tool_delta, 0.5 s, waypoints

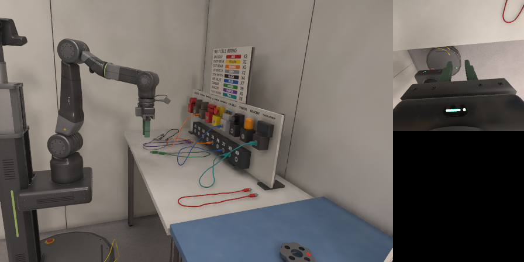R -197 293 1034, 0 100 -1, 38 -1 -92, 30. Base. Camera 1328, 2 25 97, 100 -7 0

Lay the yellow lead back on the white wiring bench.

R499500500500500500500 B358492503
